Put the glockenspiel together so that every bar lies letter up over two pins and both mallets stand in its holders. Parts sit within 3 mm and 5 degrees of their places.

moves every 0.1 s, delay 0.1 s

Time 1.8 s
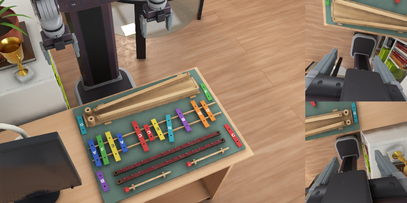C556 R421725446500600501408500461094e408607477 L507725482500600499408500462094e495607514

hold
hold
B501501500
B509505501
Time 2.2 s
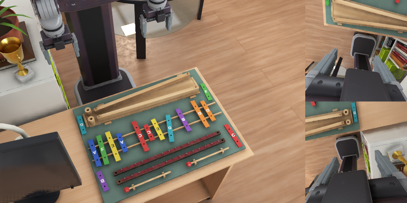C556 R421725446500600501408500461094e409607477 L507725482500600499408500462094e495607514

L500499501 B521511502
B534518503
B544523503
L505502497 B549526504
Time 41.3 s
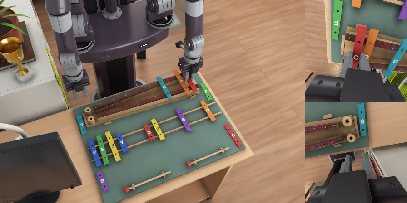C556 R429774437500600500408500460026e428651461 L544784469500600499408500461019e532662491

hold
hold
hold
L500500500500500500510
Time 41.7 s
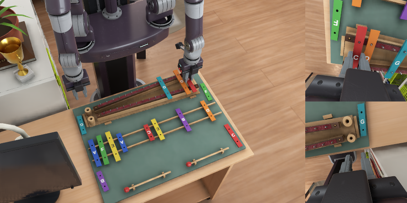C556 R429774437500600500408500460026e428651461 L544785469500600499408500461019e533662490

L500500500500500500506
hold
L500499501
L500498501
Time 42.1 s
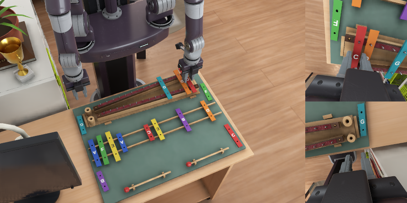C556 R429774437500600500408500460026e428651461 L544785469500600500408500461025e533662490

L500491501
L499485498
L497488487
L496496473500500500511
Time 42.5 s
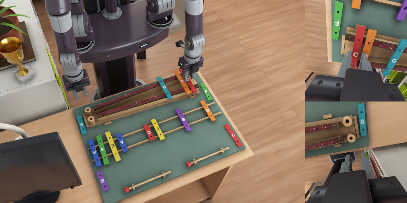C556 R429774437500600500408500460026e428651461 L544781466500600499408500461025e531660492

L494500457
L492500446
L491500439
L491501437
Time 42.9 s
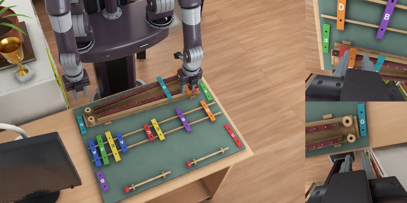C556 R429774437500600500408500460026e428651461 L541781444500600500408500461036e528665480

L492504440
L493508448
L495512465
L497513481
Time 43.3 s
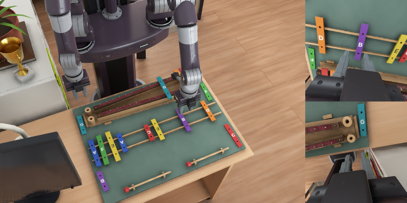C556 R429774437500600500408500460026e428651461 L538784423500600501408500461036e527675468

L498508493
L499502499
L500500501
hold
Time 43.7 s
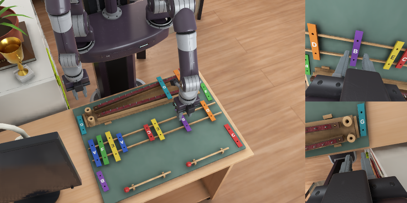C556 R429774437500600500408500460026e428651461 L537787421500600500408500461036e527678466

L501501501500500500493
L501508501
L501516501
L500518501
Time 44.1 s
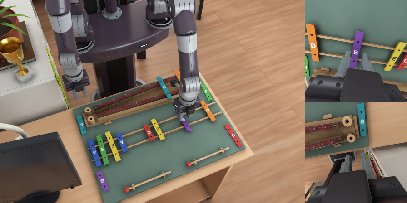C556 R429774437500600500408500460026e428651461 L538790421500600500408500461029e527680465

L500515501
L500508501
L500502502499500500471
L500499501
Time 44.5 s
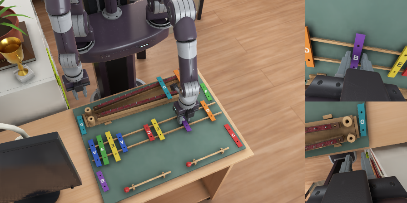C556 R429774437500600500408500460026e428651461 L538795421500600499408499461019e528683463

hold
hold
L500497501
L500490501
L499480502
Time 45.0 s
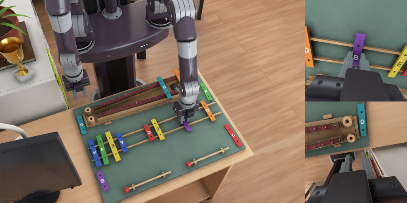C556 R429774437500600500408500460026e428651461 L538793421500600499408499461019e527682464

L494469506
L486464513
L473473526501500500500
L461486537
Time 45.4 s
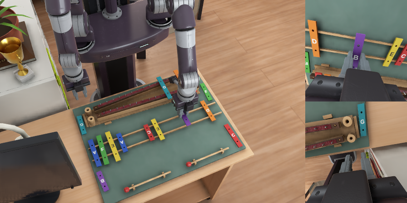C556 R429774437500600500408500460026e428651461 L534781424500600498408499461019e523670472

L454495542
L454499543
L458501540
L463502535
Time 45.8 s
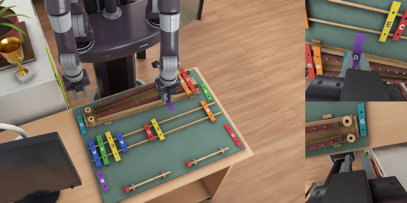C556 R429774437500600500408500460026e428651461 L514780441501600499408500461019e512663480

L473504527
L483505517
L492504509
hold
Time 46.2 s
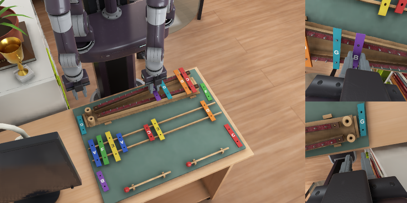C556 R429774437500600500408500460026e428651461 L504782451500600499408500461019e507662483

hold
hold
L500501501
L499503501
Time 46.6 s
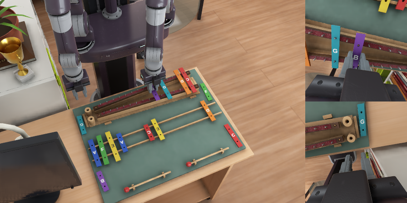C556 R429774437500600500408500460026e428651461 L504782451500600499408499461019e508663483

L499504501
L500504501
L500505501
L500506501
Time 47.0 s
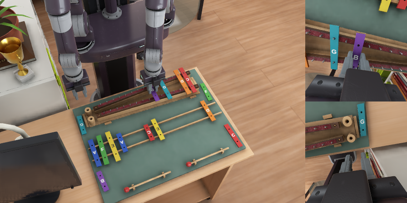C556 R429774437500600500408500460026e428651461 L504784451500600500408499461019e507664481

L500505501
L500504501
hold
hold
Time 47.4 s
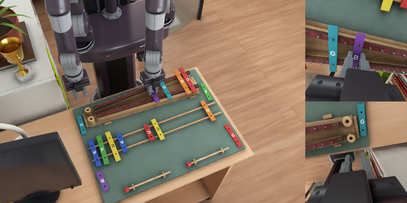C556 R429774437500600500408500460026e428651461 L504786451500600500408499461019e507665480

hold
L501500500500500500510
L501500500500500500506
hold
L500499501
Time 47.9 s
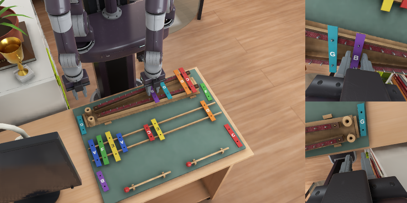C556 R429774437500600500408500460026e428651461 L504786451500600500408499461025e507666480

L500494501
L500487501
L506485498
L517490492
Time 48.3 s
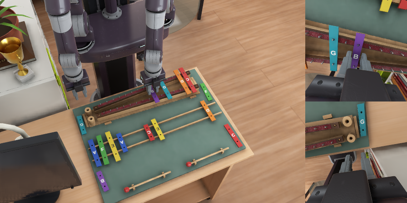C556 R429774437500600500408500460026e428651461 L505782451500600499408499461025e508663482

L531495484499500499511
L543498476
L551499472499499499500
L554500470498499499500
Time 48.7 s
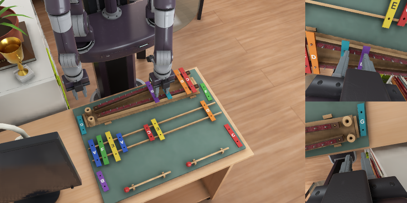C556 R429774437500600500408500460026e428651461 L519781443500600499408499461036e517665479

L556500470
L557499469498500498500
L556499469
L556500470498499498500
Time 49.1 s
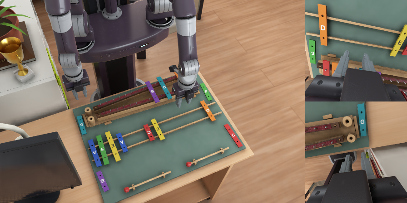C556 R429774437500600500408500460026e428651461 L543781429500600497408499460036e530671473

L556500470498499498500
L556500470498499498500
L556500469498500498500
L556501469498500498500
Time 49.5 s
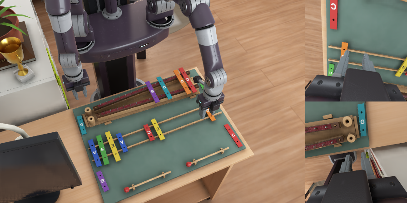C556 R429774437500600500408500460026e428651461 L567781416502600495409500459036e543682467

L553505471497499497500
L546512475496499497500
L533516482
L516518491
